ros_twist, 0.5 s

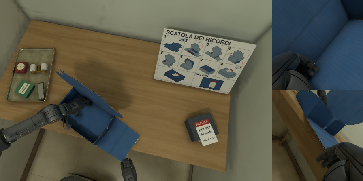R 421 -263 751, 25 19 -95, 76 57 31, 73, tips 12 -5 105, 18 82 106, 2 79 106, -11 83 102, -23 84 88. L 637 46 794, 2 0 -100, -87 50 -1, 70, tips 11 2 105, 18 -81 105, 3 -80 105, -11 -81 102, -23 -82 89. Base. Camera 499 -304 1769, 32 11 -94, 29 -96 -1

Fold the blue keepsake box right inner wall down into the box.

right_twist: {linear: {x: 0.049, y: 0.018, z: 0.148}, angular: {x: 0.11, y: -0.13, z: 0.15}}
right_gripper: {position: 0.076}
right_thumb: {thumb_x: 0.000, thumb_y: 0.000, thumb_z: 0.000}
right_index: {index_x: -0.001, index_y: 0.002, index_z: -0.001}
right_middle: {middle_x: 0.003, middle_y: 0.005, middle_z: -0.001}
right_ring: {ring_x: 0.000, ring_y: 0.000, ring_z: 0.000}
right_little: {little_x: 0.000, little_y: 0.000, little_z: 0.000}
left_twist: {linear: {x: 0.000, y: 0.000, z: 0.000}, angular: {x: 0.00, y: 0.00, z: 0.00}}
left_gripper: {position: 0.067}
left_thumb: {thumb_x: 0.003, thumb_y: 0.000, thumb_z: -0.002}
left_index: {index_x: 0.000, index_y: 0.000, index_z: 0.000}
left_middle: {middle_x: 0.000, middle_y: -0.002, middle_z: 0.000}
left_ring: {ring_x: 0.000, ring_y: 0.000, ring_z: 0.000}
left_little: {little_x: 0.000, little_y: 0.000, little_z: 0.000}
cmd_vel: {linear: {x: 0.000, y: 0.000}, angular: {z: 0.000}}
